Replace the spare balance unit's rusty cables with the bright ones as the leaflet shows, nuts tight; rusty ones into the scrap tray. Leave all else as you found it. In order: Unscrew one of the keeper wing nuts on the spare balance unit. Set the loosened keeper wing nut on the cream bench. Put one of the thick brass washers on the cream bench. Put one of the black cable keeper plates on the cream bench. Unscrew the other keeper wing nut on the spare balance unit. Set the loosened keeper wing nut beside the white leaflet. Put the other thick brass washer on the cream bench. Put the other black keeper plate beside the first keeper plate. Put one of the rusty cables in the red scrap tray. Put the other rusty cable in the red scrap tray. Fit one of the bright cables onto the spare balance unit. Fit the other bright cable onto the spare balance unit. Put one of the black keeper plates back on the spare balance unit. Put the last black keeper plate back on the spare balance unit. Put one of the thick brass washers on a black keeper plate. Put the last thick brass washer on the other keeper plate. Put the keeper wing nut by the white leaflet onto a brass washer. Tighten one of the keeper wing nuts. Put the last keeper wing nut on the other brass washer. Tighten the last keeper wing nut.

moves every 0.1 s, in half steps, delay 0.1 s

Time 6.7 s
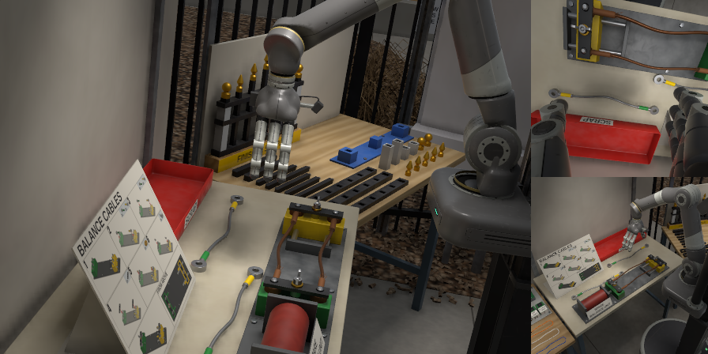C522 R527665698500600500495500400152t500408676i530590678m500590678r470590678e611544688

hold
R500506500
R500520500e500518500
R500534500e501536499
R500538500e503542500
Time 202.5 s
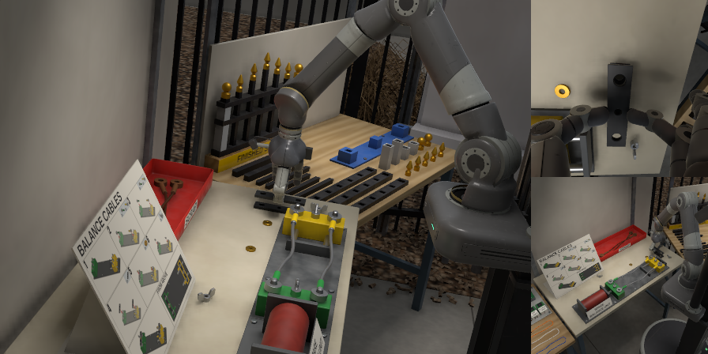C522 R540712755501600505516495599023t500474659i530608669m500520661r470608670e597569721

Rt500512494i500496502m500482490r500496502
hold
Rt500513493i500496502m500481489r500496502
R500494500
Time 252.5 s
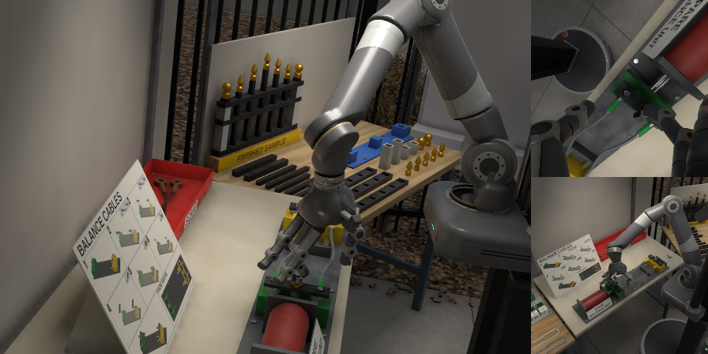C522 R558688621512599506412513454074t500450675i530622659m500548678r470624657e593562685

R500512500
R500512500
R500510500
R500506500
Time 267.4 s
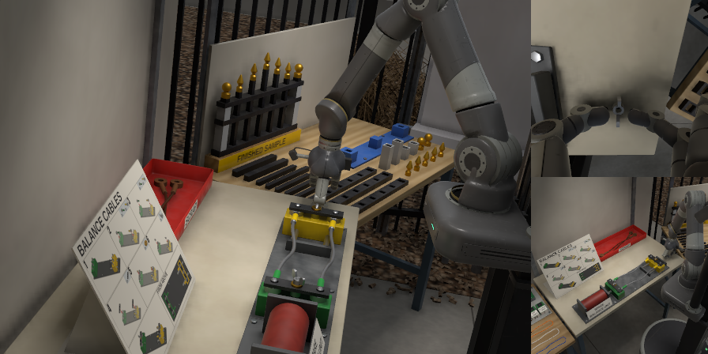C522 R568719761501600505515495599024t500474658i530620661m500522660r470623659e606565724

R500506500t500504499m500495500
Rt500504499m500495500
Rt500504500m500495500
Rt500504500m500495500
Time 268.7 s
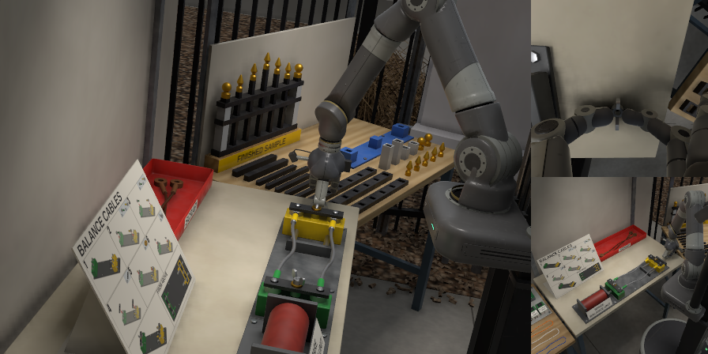C522 R568720761501600505515495599010t500479658i530617664m500513660r470618663e605566725

R500494500t500506497i500502498m500491495r500494504
R500490500t500507497i500503498m500490495r500492505
R500486500i500502498m500489494r500492505
R500480500t500508496i500502498m500488494r500492505
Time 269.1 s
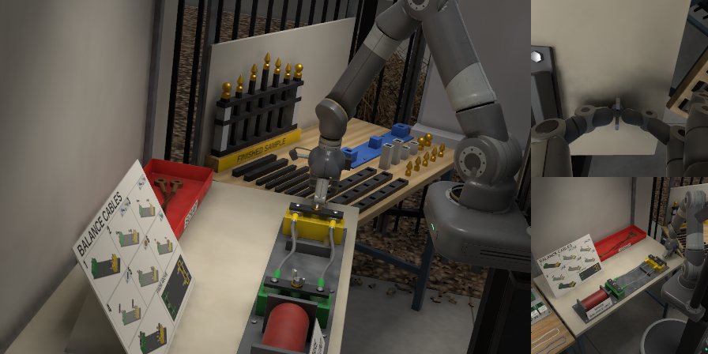C522 R568718761500600505515495599010t500480658i530612668m500513660r470611667e606565724

R500478500
R500480500t500509495i500502499m500487493r500494504
R500484500i500503498m500486492r500495503
R500488500t500510495i500502498r500495503
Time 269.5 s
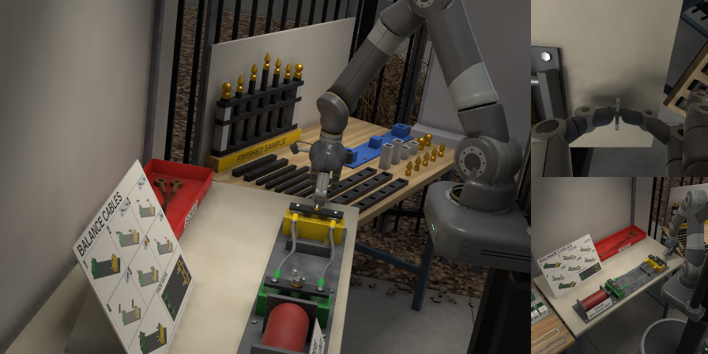C522 R568714761500600505515495599010t500480658i530609669m500513661r470604672e609563722

Rm500485491r500495502
Rt500511494i500497502m500484490r500495502
Ri500493504r500495502
hold
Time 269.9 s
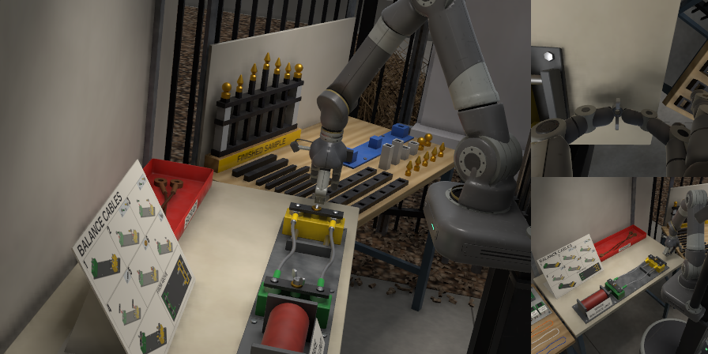C522 R568713761501600505515495599010t500480658i530609669m500513661r470598675e609562721

R500498497
R498490485i500495503r500498501
R495480466i500495503e513484479
R491470447
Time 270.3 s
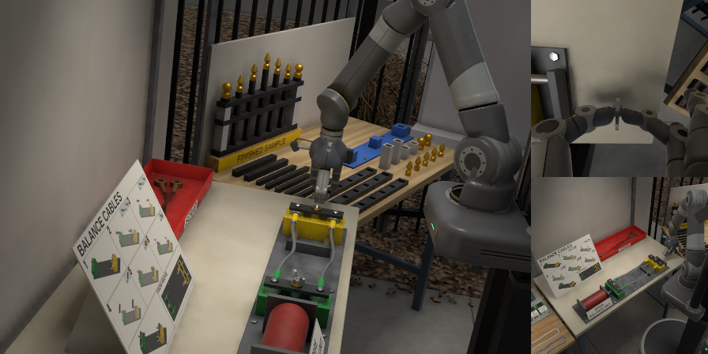C522 R567711759501600505515495599010t500480658i530602673m500513661r470596676e610561720

R489462431497500500500
R486454416
R484448406496500502500
R484448403
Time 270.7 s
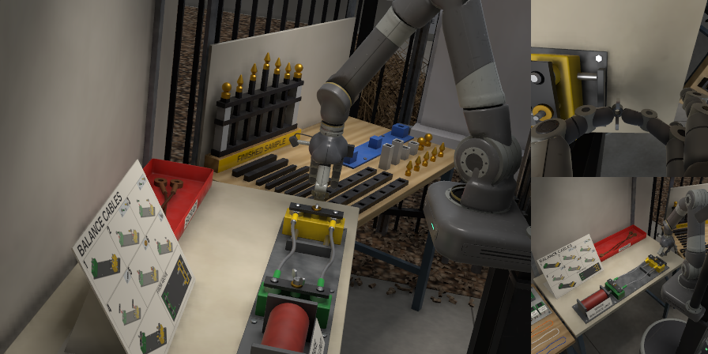C522 R565702742500600504515496599010t500480658i530599675m500513661r470595676e615555710

R486452407496500499500
R487462421494500500500
R489478440
R494500465
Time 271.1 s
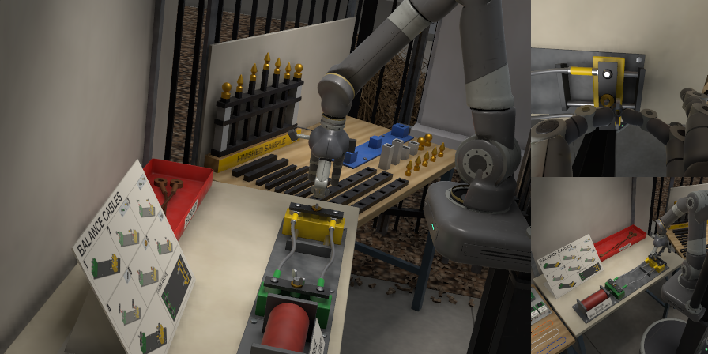C522 R562693723499600502515498599010t500480658i530598675m500513661r470595676e623550697

R496518486
R497516497
R500506500
hold
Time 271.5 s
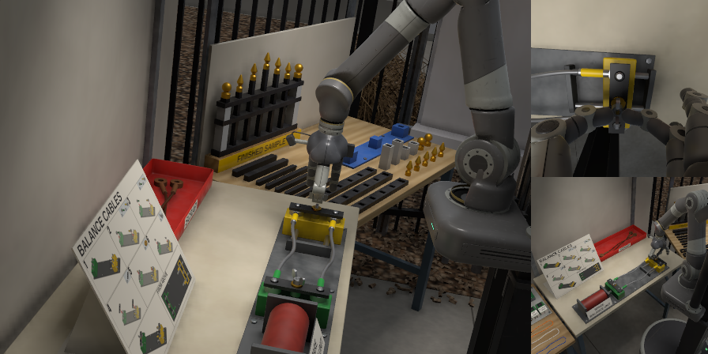C522 R561695720499600501515499599010t500480658i530598675m500513661r470595676e621550697

hold
R499500501499500501500
R499502501
R501506501499500501500
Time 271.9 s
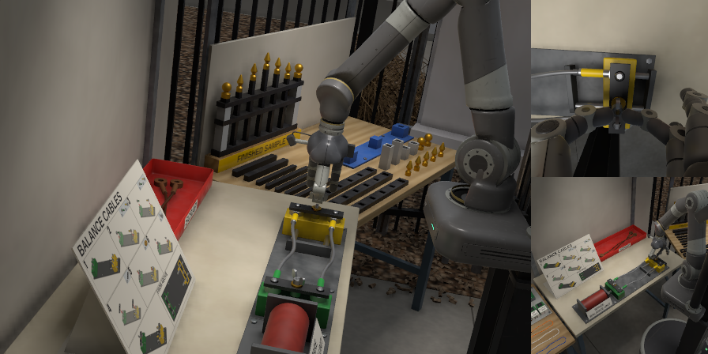C522 R561695720499600500515500599010t500480658i530598675m500513661r470595676e621550697

R500508500
R500506500
R500506500
R500506500
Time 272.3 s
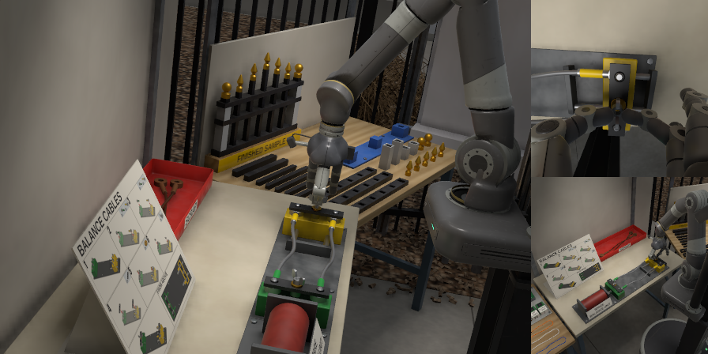C522 R561697720498600500515500599010t500480658i530598675m500513661r470595676e621550698

R500504500
R500502500
R500502500
hold
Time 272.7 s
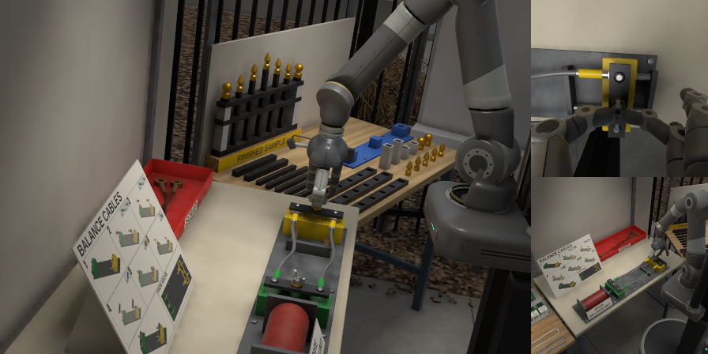C522 R561698720498600500515500599010t500480658i530598675m500513661r470595676e620551698

hold
Rt500508495m500488493
Rt500503499m500496498
Rt500499500m500501500
Rt500498500m500502500
Rt500496500m500504500
Rt500494500i500505497m500508500r500505497
Rt500487500i500514491m500515499r500516492
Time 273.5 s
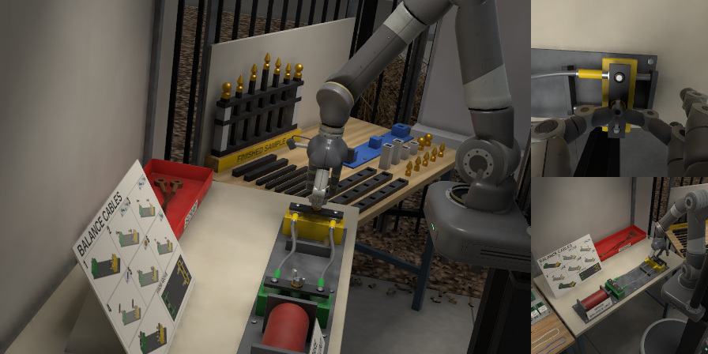C522 R561698720498600500515500599014t500478659i530598675m500515661r470595676e620551698

Rt500483504i500515490m500522505r500517491
Rt500480513i500516489m500526517r500520487
Rt500481517i500514490r500515489
Ri500511492r500512491
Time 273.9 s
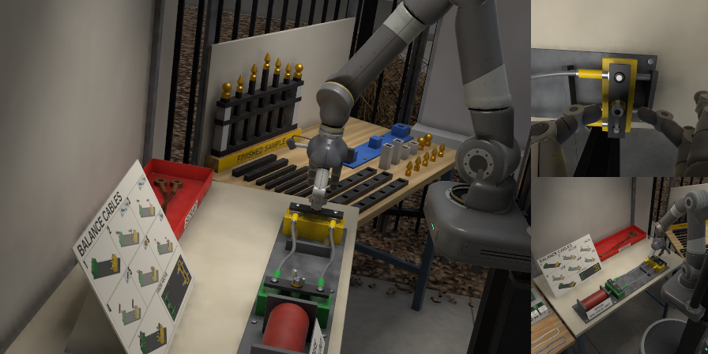C522 R561698720498600500515500599058t500459666i530615664m500541672r470615665e620551698

Rm500503503r500507494
Ri500502498
hold
Ri500502498
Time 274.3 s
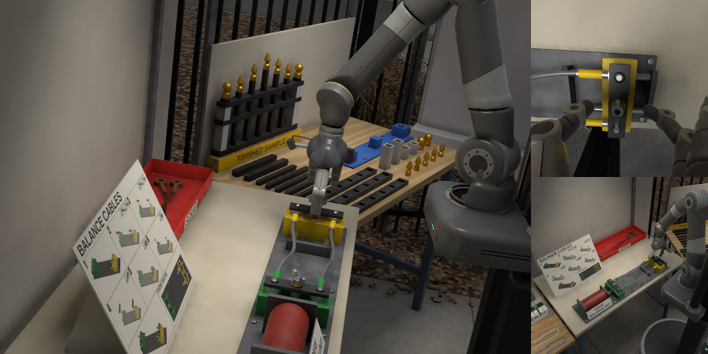C522 R561698720498600500515500599076t500448677i530622659m500548678r470621660e620551698

Ri500504497r500503497
Rr500503497
Ri500502498r500503497
Rr500503497
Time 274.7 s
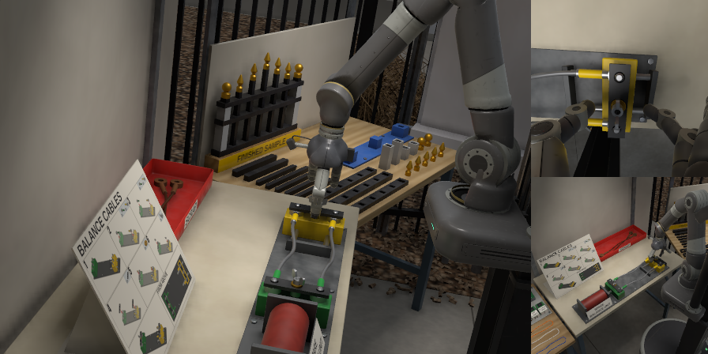C522 R561698720498600500515500599074t500450676i530624657m500548678r470619662e620551698

Rr500503497
R500498500r500503497
R500488500
R501476499500498500500
R502466494500488500500
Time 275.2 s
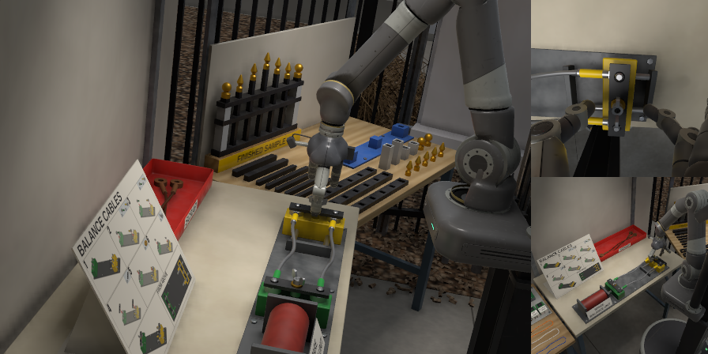C522 R561697720498600500515500599074t500450676i530625657m500548678r470616664e621551698

R505462491497474500500r500506495
R508468488493460499500
R509476484491448498500
R510488480493440496500r500505496
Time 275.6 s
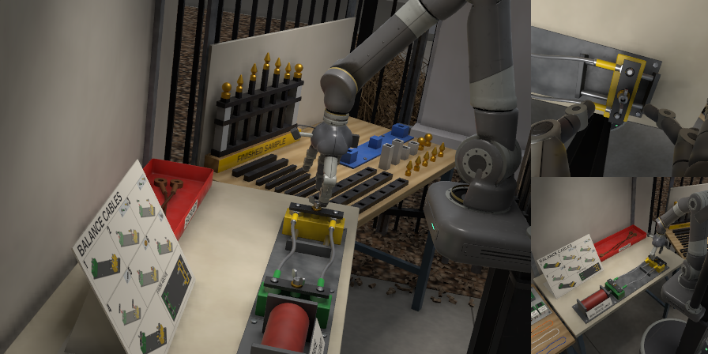C522 R562689718498600497496502600074t500450676i530625657m500548678r470617663e627548694

R511496478493438496500r500505496
R511500478493436496500r500505496
R510500480494436495500r500504496
R510500480495442493500
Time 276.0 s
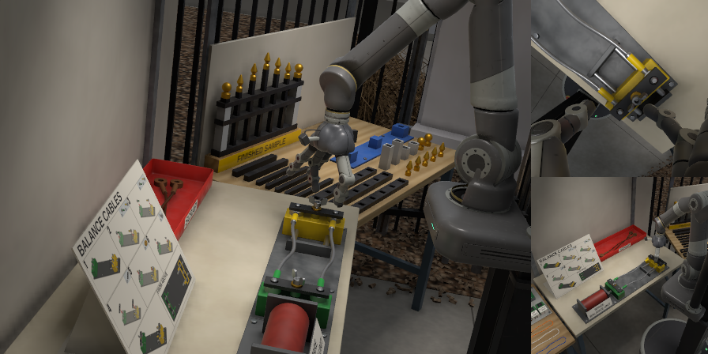C522 R565687713504600492444509583074t500450676i530625657m500548678r470622659e628548694

R509502481495450493500
R508502485497462495500
R505504491497474497500
R501506496499486499500
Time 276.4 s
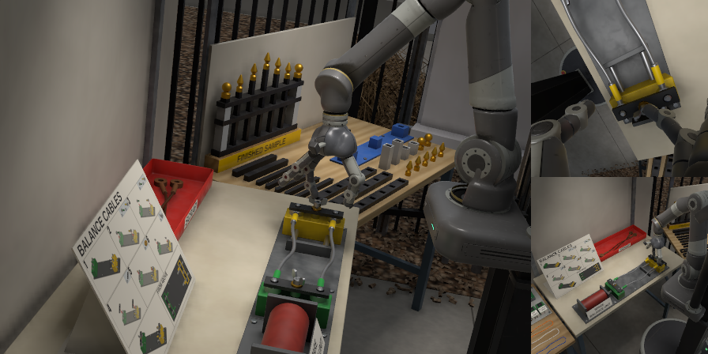C522 R567688709511599492420513558074t500450676i530625657m500548678r470624657e626549694

R500510500
R500512500
R500512500e494504513
R500510500
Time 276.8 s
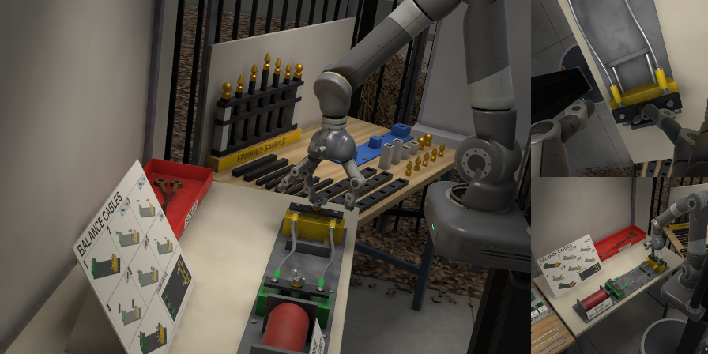C522 R567690709512599492418514555074t500450676i530625657m500548678r470624657e625549696

R500508500
hold
hold
hold
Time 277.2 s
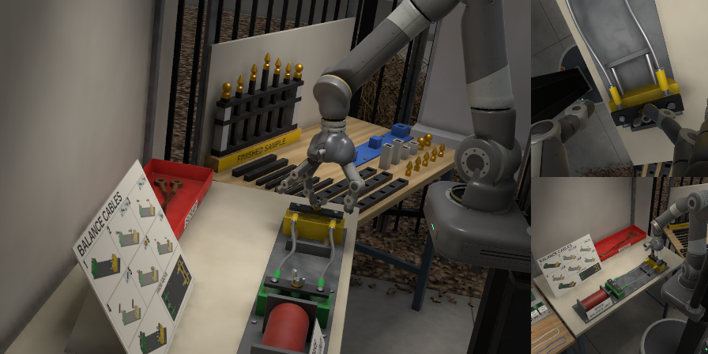C522 R567691709512599492418514555074t500450676i530625657m500548678r470624657e624550697

R490500515
R482500527
R491502535
R509502538
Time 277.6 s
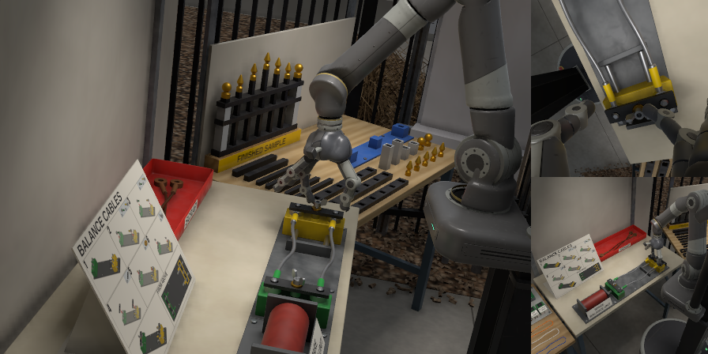C522 R565691711512599492418514555073t500450676i530624657m500546678r470624657e622550699

R525500532m500502501
R535500523m500502501
R542500507
R544500493
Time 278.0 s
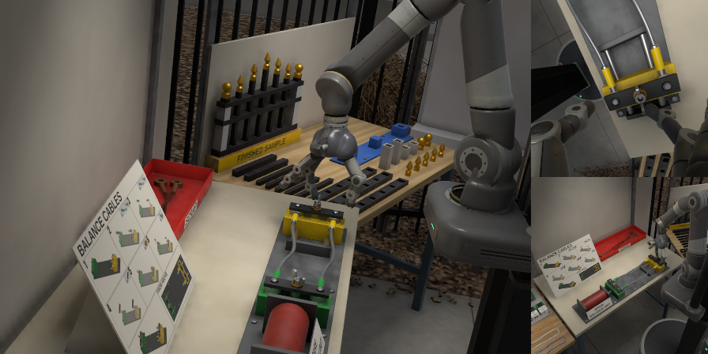C522 R571692719511599492417514555077t500450676i530624657m500550678r470624657e624550700

R533500478
R521500468m500495500
R505500461
R490500459m500493499
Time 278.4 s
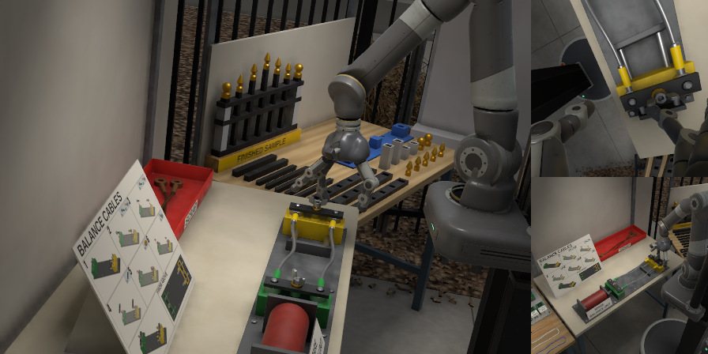C522 R577692714511599493418513555078t500450676i530624657m500552679r470624657e629548695

R473500468
R460500478m500496499
R456502493
R458502508m500502500
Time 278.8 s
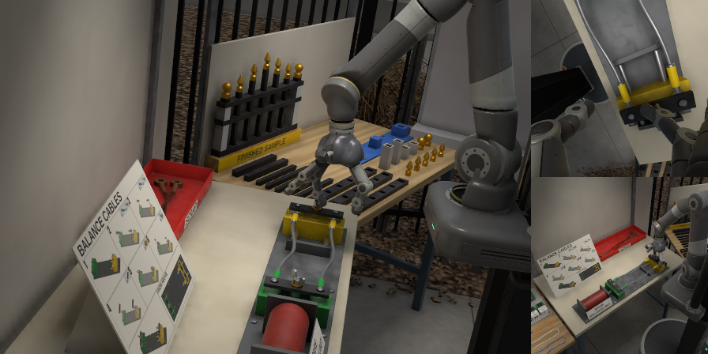C522 R571691707512599493418514556069t500450676i530624657m500542677r470624657e627549695

R466502523m500505501
R477502535m500507501
R495500541m500508501
R512500540m500508501
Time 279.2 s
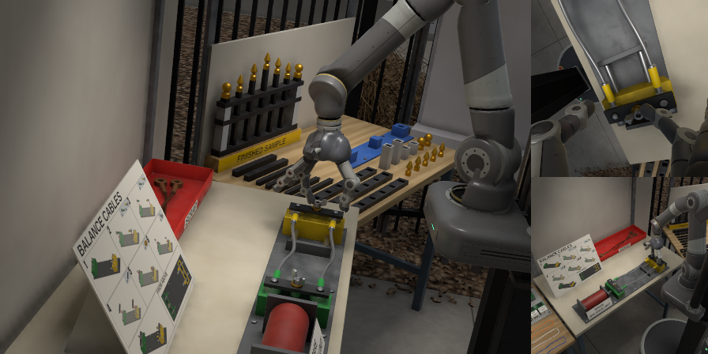C522 R565692713512599492418514555070t500450676i530624657m500543678r470624657e621551699

R527500532m500507501
R538500520
R541500505m500501500
R541500490m500498500
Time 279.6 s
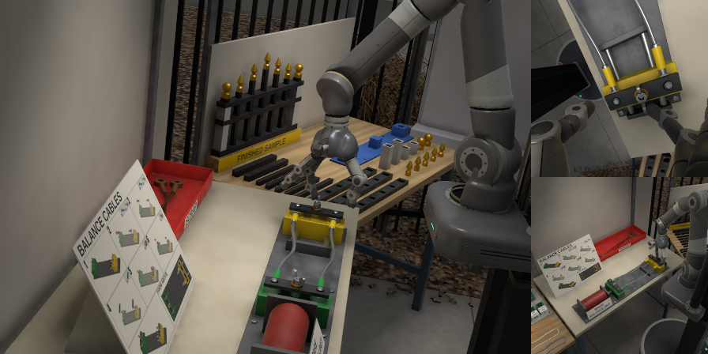C522 R571692719511599492417514555080t500450676i530624657m500553679r470624657e624550700

R531500477m500496500
R519500466m500494500
R502500462m500492499
R488502460m500491499
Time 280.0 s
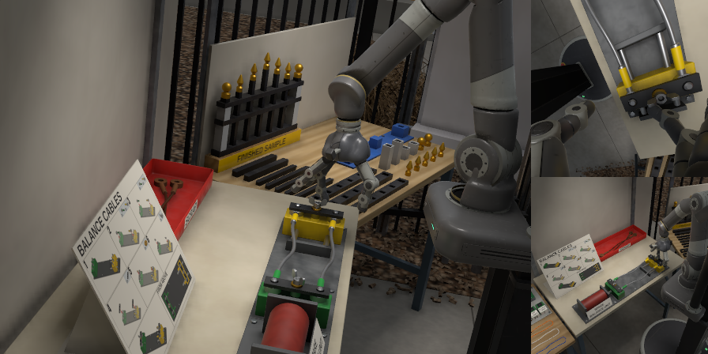C522 R577692713511599493418513555081t500450676i530624657m500554679r470624657e629548695

R473500468m500491499
R459500480
R454502494
R457502510
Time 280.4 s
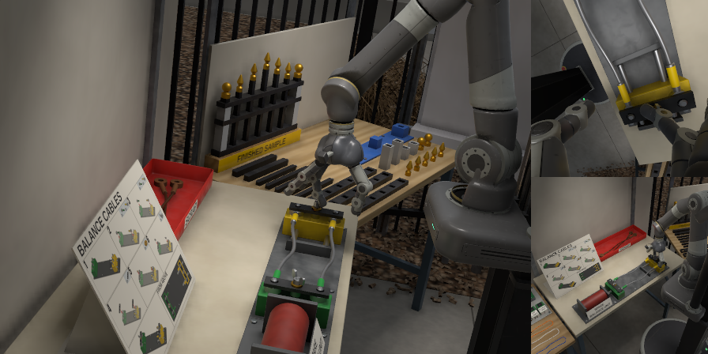C522 R571692708512599493418514556068t500450676i530624657m500542677r470624657e626549695

R466502523m500505501
R478502534m500507501
R497502540m500509501e496506523
R514500539m500509501
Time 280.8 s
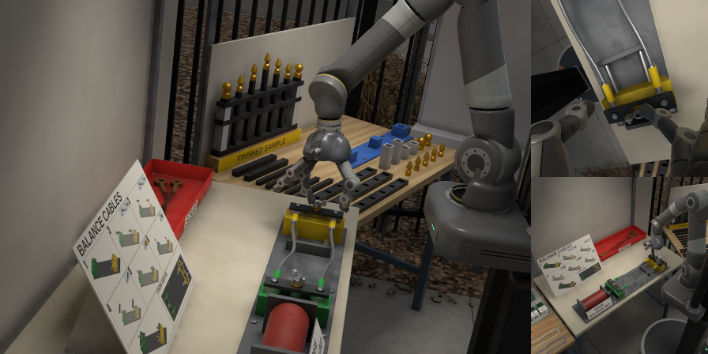C522 R565692712512599492418514555068t500450676i530624657m500541677r470624657e621551699

R529500531m500508501
R538500520
R541500505m500501500
R539500489m500498500
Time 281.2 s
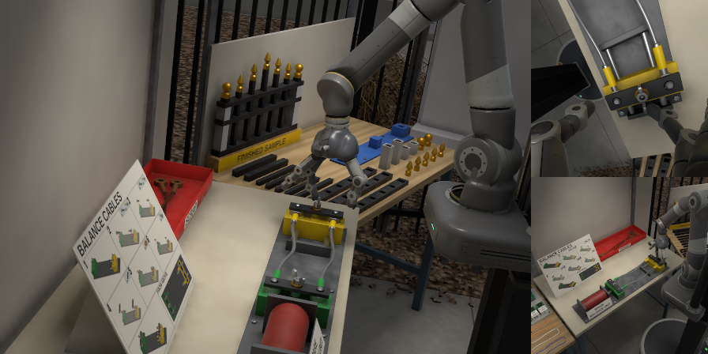C522 R571692719511599492417514555080t500450676i530624657m500553679r470624657e624550700

R531500474m500496500
R518500465m500494500
R499500462m500492499
R485500463m500491499
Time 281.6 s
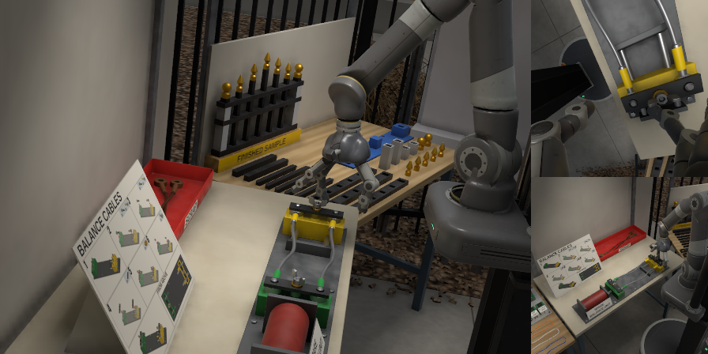C522 R577692713511599493418513555081t500450676i530624657m500554679r470624657e629548696

R470500468m500491499
R459502480m500494500
R454502497
R457502513m500502501
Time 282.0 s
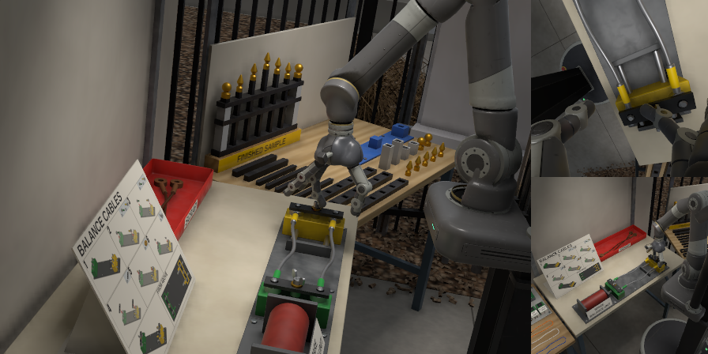C522 R572692708512599493418514556069t500450676i530624657m500542677r470624657e626549696

R469502526m500505501
R482502535m500508501
R500502540m500509501
R515500537m500509500
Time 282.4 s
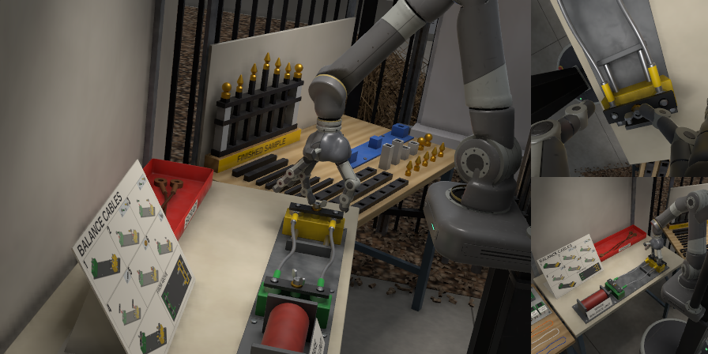C522 R565692713512599492418514555069t500450676i530624657m500542678r470624657e621551700

R529500531m500508500
R539500519m500505500
R543500503
R539500486m500498500
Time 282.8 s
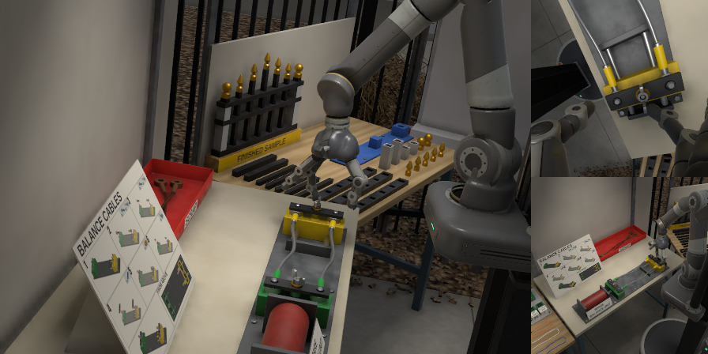C522 R572692719511599492417514555080t500450676i530624657m500553678r470624657e624550700

R528500471m500495500
R515500465m500493500
R499500462m500492500
R483500461m500491500
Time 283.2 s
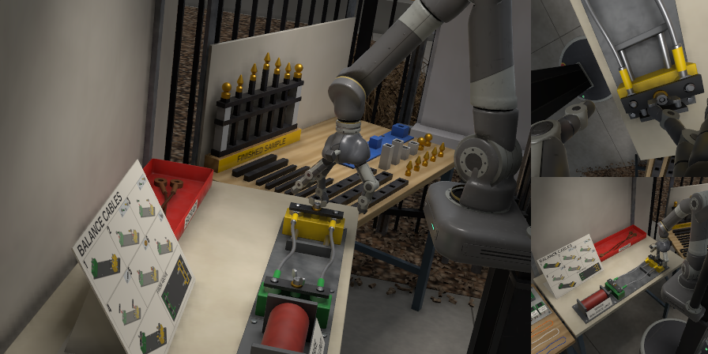C522 R577692713511599493418513555080t500450676i530624657m500554678r470624657e628548696

R467500471m500492500
R456502483m500495500
R456502498
R458502514m500502500
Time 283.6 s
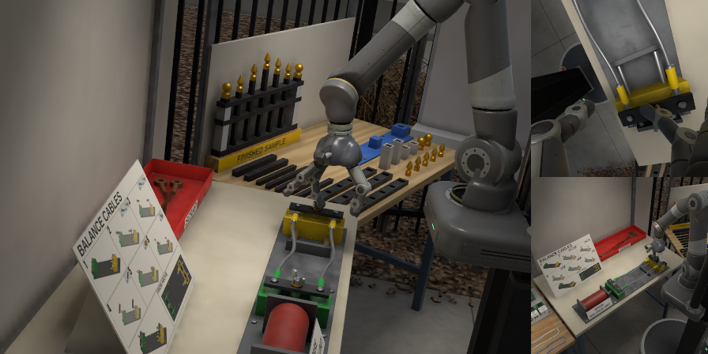C522 R570692708512599493418514556068t500450676i530624657m500541678r470624657e625549696

R470502527m500505500
R482502535m500507500
R494500524m500509500
R503500508m500509501
